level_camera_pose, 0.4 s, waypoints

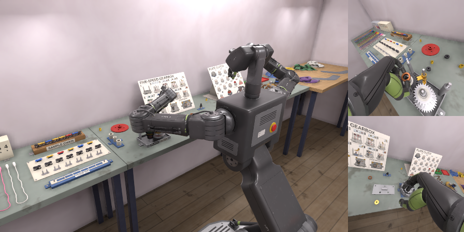R 382 446 1592, -18 98 -3, -16 0 99, 30, tips 15 24 125, 24 69 125, 7 69 125, -10 40 66, -21 39 59. L -146 625 1297, -7 94 33, 99 1 17, 13, tips 17 -28 106, 18 -66 108, 6 -44 64, -10 -43 56, -22 -42 51. Base. Camera 769, 0 42 91, 100 1 0
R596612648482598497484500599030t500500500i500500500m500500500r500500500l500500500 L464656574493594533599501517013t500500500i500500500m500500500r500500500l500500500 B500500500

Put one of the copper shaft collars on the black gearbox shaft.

R595612648482598497484500599030t500499499r500500499 L464661574493594533599501517000t500497498i501505498l501501501
